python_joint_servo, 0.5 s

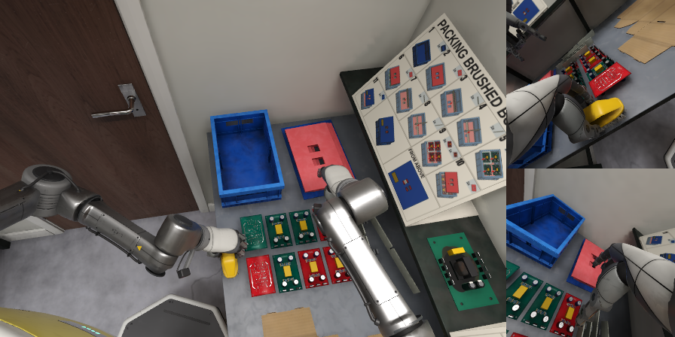R joints 13 68 -26 117 51 -54 24, 575 -403 985, 0 0 -100, 94 33 0, 74, tips 9 -10 133, 16 112 134, 6 47 81, -11 44 71. L joints 46 15 -93 106 15 -57 49, 379 -175 848, 0 0 -100, -40 92 0, 34, tips 14 -22 133, 25 -74 135, 7 -70 135, -11 -77 131. Torso joints 854. Base. Camera 187 -297 1766, 47 12 -88, 25 -97 0
right.servo_j([0.225, 1.180, -0.459, 2.039, 0.887, -0.943, 0.413])
right.gripper.move(0.074)
right.move_thumb(0.009, -0.010, 0.133)
right.move_index(0.016, 0.112, 0.134)
right.move_middle(0.006, 0.047, 0.081)
right.move_ring(-0.011, 0.044, 0.071)
left.servo_j([0.808, 0.260, -1.629, 1.854, 0.267, -0.987, 0.855])
left.gripper.move(0.034)
left.move_thumb(0.014, -0.022, 0.133)
left.move_index(0.025, -0.074, 0.135)
left.move_middle(0.007, -0.070, 0.135)
left.move_ring(-0.011, -0.077, 0.131)
torso.move(0.854)
base.move(0.000, 0.000, 0.000)

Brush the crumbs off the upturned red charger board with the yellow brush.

right.move_middle(0.007, 0.047, 0.081)
left.gripper.move(0.049)
left.move_thumb(0.013, -0.018, 0.134)
left.move_index(0.025, -0.084, 0.135)
left.move_middle(0.007, -0.083, 0.135)
left.move_ring(-0.012, -0.084, 0.131)
